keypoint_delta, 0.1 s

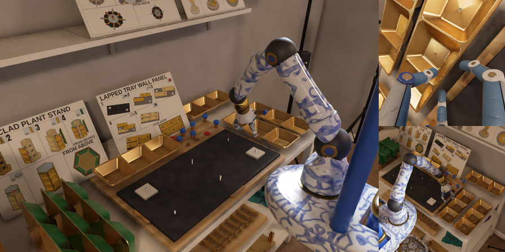R 295 743 1271, 36 85 39, -58 53 -62, 56, tips 0 -17 146, 40 23 147, -40 23 147. Base. Camera 810, 0 50 87, 100 -1 0

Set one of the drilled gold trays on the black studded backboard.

R507517502497503497502498503t500500501i500500500m500500500 B500500500
